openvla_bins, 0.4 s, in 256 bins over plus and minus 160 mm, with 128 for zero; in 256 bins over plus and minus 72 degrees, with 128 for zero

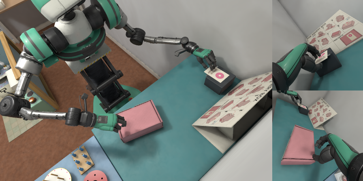R -87 162 808, 35 45 82, 94 -17 -30, 30, tips 15 24 124, 23 69 125, 6 69 125, -10 40 66, -21 39 60. L 433 -132 984, 55 81 18, -28 -2 96, 24, tips 15 -27 124, 24 -66 125, 6 -66 125, -10 -40 66, -22 -39 60. Camera 1633, -17 -55 -82

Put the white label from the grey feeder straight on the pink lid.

128 128 128 128 128 128 80 128 128 128 128 128 128 128 128 128 128 128 128 128 128 128 128 128 128 128 128 128 41 128 124 128 128 131 128 128 132 128 128 128 128 128 128 128
